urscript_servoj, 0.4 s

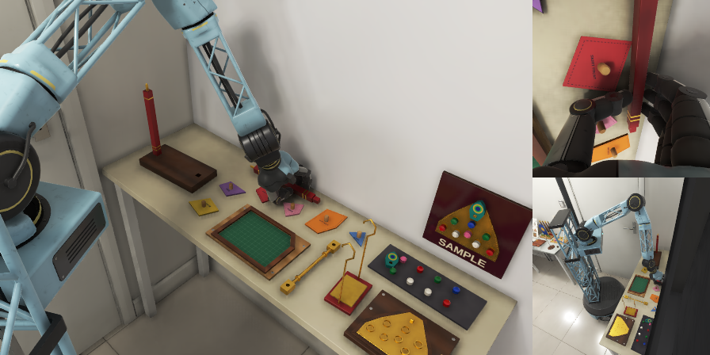R joints 8 62 -27 111 -46 -26 60, 671 -359 770, 41 -21 -89, 78 -42 46, 20, tips 0 7 165, 30 43 179, 0 50 179, -30 45 179. Torso joints 585. Camera -355 -544 1635, 77 19 -61, 25 -97 1
servoj([0.1470, 1.0836, -0.4738, 1.9327, -0.8037, -0.4534, 1.0413])
rq_move(222)
set_thumb([0.000, 0.007, 0.165])
set_index([0.030, 0.043, 0.179])
set_middle([0.000, 0.050, 0.179])
set_ring([-0.030, 0.045, 0.179])
set_torso([0.585])

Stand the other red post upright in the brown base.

servoj([0.1440, 1.0251, -0.4781, 1.9711, -0.8438, -0.4379, 1.0585])
rq_move(248)
set_thumb([0.000, 0.017, 0.156])
set_index([0.030, 0.033, 0.177])
set_middle([0.000, 0.049, 0.179])
set_ring([-0.030, 0.040, 0.178])
